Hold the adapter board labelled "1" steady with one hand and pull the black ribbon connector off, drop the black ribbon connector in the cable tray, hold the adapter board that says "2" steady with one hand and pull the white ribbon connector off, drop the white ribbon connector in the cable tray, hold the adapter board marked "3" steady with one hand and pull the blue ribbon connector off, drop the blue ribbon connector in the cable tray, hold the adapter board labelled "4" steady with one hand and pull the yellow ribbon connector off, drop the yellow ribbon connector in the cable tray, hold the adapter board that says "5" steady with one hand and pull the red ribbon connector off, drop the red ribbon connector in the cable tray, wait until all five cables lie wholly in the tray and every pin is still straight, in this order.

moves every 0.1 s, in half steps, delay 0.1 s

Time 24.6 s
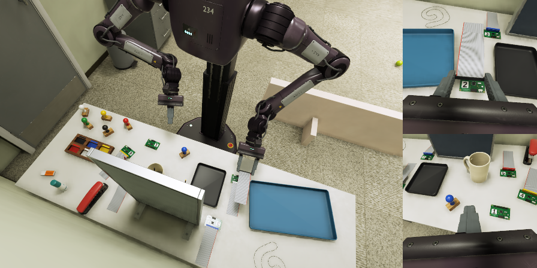C560 R467704381496566425400500506000e399643459 L552721329481563425403500525055e621631404

B502509504
B502508504
B502508504
B501507503
B501506502
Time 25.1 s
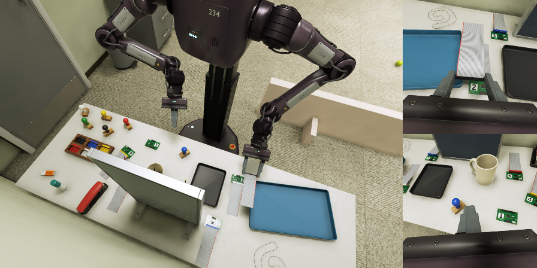C560 R471704377497566425400500505000e402643454 L558721326482563424403500523055e625631403

B501504502
B501503502
B500502502
hold
B500501500
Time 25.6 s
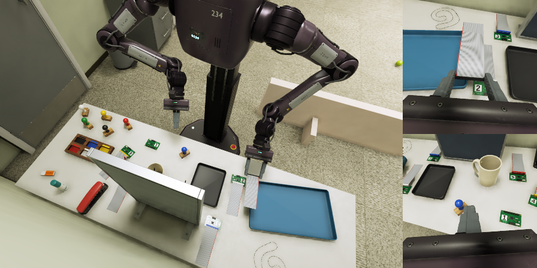C560 R473704376497566425400500504000e404643451 L560721325483563424403500523055e627631402

B501502500
B501503501
B501503502
B501504502
B501506503
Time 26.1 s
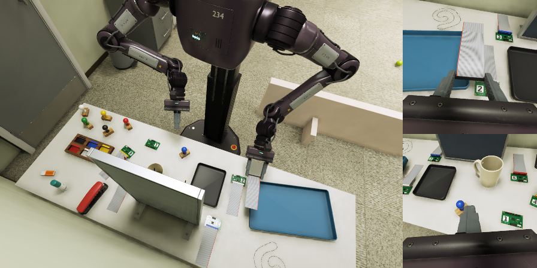C560 R474704375498566425400500504000e405643450 L561721324483563424403500522055e628631402

B501507503
B501508504
B502508504
B502509504
B502509504
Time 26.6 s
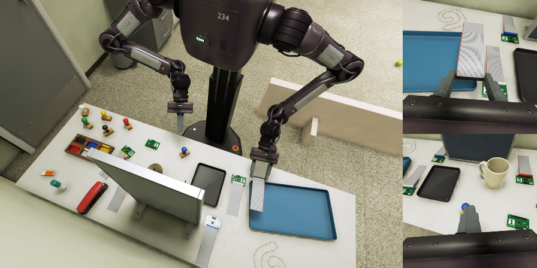C560 R479704372499566425400500502000e408643446 L566721323484563424402500521055e632631400

B502510505
B502510505
B502510505
B502510505
B502510505
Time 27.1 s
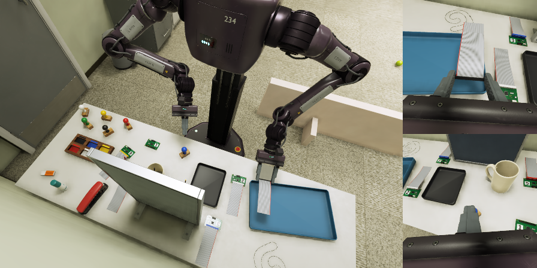C560 R484704367500566425400500500000e412643441 L573721320485563424402500519055e637631399

B502510505
B502509504
B502508504
B501507504
B501507503
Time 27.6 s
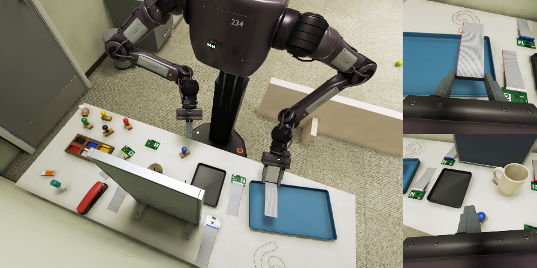C560 R490704363501566425400500499000e416643435 L579721317487563423402500517055e641631398

B501506503
B501505502
B501504502
hold
B500501501
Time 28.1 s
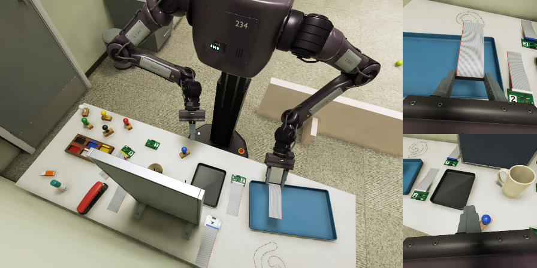C560 R493704361502566425400500498000e419643432 L583721316487563423401500516055e644631397

hold
B500502500
B501503501
B501504502
B501506503
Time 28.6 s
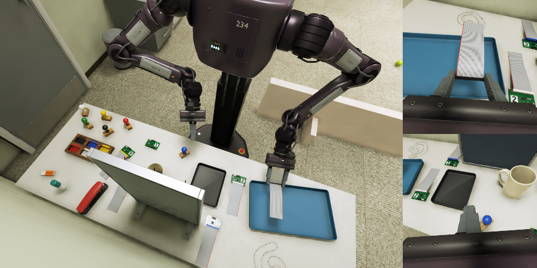C560 R493704361502566425400500497000e419643431 L583721316488563423401500516055e645631397

B502507504
B502508504
B502509504
B502510504
B502510505
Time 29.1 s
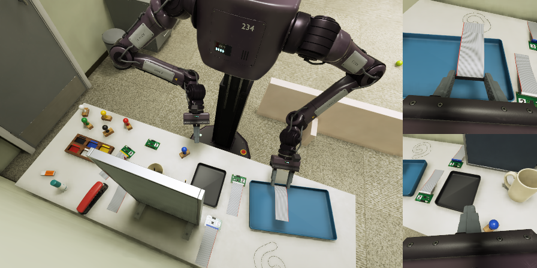C560 R498704357503566425400500496000e423643427 L589721314489563423401500515055e649631396

B502509505
B502509505
B502509504
B502509504
B501508504
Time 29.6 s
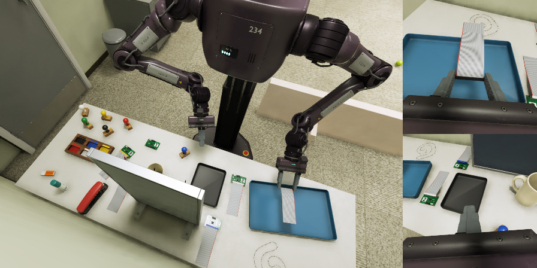C560 R504704353505566425400500494000e427643422 L595721312490563423401500513055e654631395

B501507504
B501506503
B501505502
hold
B500501501
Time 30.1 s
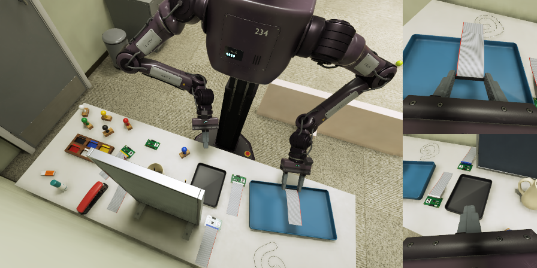C560 R507704351505566425400500493000e430643419 L599721310491563423401500512055e657631394

B500501501
B501503501
B501504502
B501506503
B502508504
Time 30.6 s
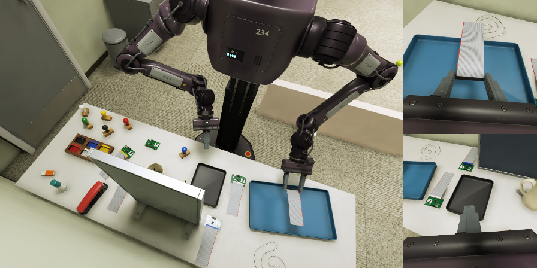C560 R509704350506566425400501492000e431643417 L601721310491563423401500511055e658631394

B502509504
B502509504
B502509504
B502509504
B501507504
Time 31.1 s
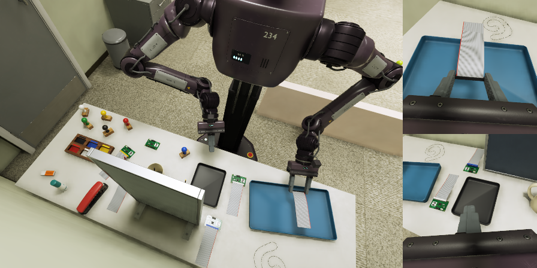C560 R514704347507566425400500491000e435643413 L607721308493563423400500510055e663631393

B501505503
B501503502
hold
hold
hold
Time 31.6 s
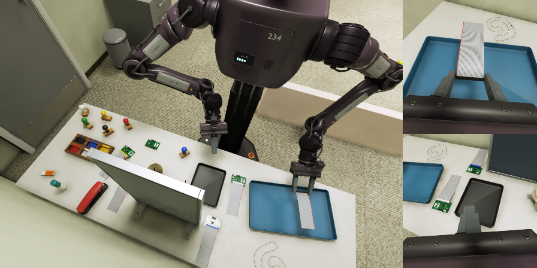C560 R517704345508566425400500490000e438643410 L610721307493563422400500509055e665631392

L486502508
L471508513500502500500
L448516521500504500500
L430524529498506501500
L432532528498506501500
